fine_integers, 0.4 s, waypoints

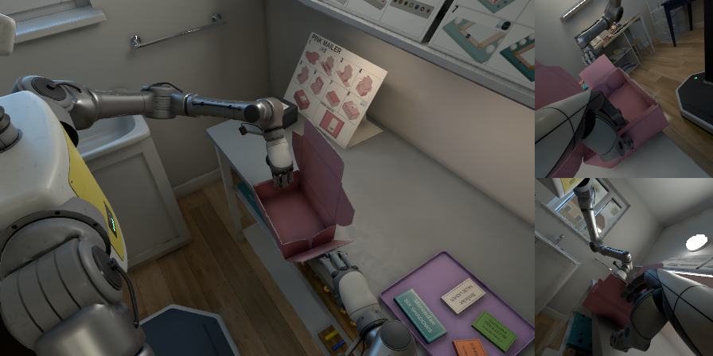R 508 -251 878, 16 69 -70, 16 68 71, 64, tips 12 11 134, 25 91 135, 7 91 135, -12 91 131. L 578 102 856, 0 0 -100, 22 97 0, 3, tips 16 -35 134, 24 -55 135, 6 -54 134, -11 -53 131. Base. Camera 212 -546 1637, 32 63 -71, 86 -51 -7
50757,-25095,87817,3177,27978,11705,6398,1208,1085,13386,2456,9114,13514,676,9093,13512,-1152,9119,13132,57836,10154,85607,-3523,-31178,-31,338,1606,-3509,13353,2409,-5490,13521,561,-5444,13422,-1150,-5337,13104,0,0,0

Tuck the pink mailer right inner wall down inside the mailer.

51746,-20318,89239,2876,27741,12481,6555,1192,1053,13383,2453,9135,13514,675,9201,13512,-1148,9138,13132,57849,10155,85613,-3510,-31186,-14,2,1606,-7207,11556,1990,-3406,12455,602,-4578,12916,-1091,-4609,12824,4,7,0
